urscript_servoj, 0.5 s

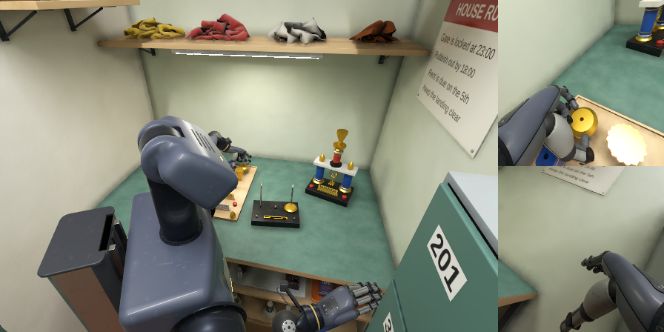R joints -11 13 -38 128 -70 -45 63, 468 -83 908, 84 -2 -54, 54 -2 84, 96, tips 15 -12 123, 21 106 124, 4 106 125, -13 107 122, -28 104 102. L joints -2 63 39 45 86 -76 -31, 371 738 843, 16 -40 -90, -93 -36 0, 31, tips 16 -15 108, 16 -78 109, 6 -44 68, -10 -41 60, -21 -40 55. Torso joints 649. Base. Camera 78 -361 1602, 24 80 -55, 96 -29 -1
servoj([-0.1870, 0.2228, -0.6683, 2.2378, -1.2271, -0.7838, 1.1062]) # right
rq_move(0) # right
set_thumb([0.015, -0.012, 0.123]) # right
set_index([0.021, 0.106, 0.124]) # right
set_middle([0.004, 0.106, 0.125]) # right
set_ring([-0.013, 0.107, 0.122]) # right
set_little([-0.028, 0.104, 0.102]) # right
servoj([-0.0311, 1.0949, 0.6886, 0.7801, 1.4982, -1.3225, -0.5491]) # left
rq_move(173) # left
set_thumb([0.016, -0.015, 0.108]) # left
set_index([0.016, -0.078, 0.109]) # left
set_middle([0.006, -0.044, 0.068]) # left
set_ring([-0.010, -0.041, 0.060]) # left
set_little([-0.021, -0.040, 0.055]) # left
set_torso([0.649])
set_base([0.000, 0.000, 0.0000])

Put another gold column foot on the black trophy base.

servoj([-0.0436, 1.1089, 0.7062, 0.8002, 1.4988, -1.3400, -0.5244]) # left
rq_move(213) # left
set_thumb([0.016, -0.023, 0.107]) # left
set_index([0.017, -0.070, 0.107]) # left
set_middle([0.006, -0.045, 0.063]) # left
set_ring([-0.011, -0.042, 0.057]) # left
set_little([-0.021, -0.041, 0.052]) # left
set_base([0.000, 0.000, -0.0001])
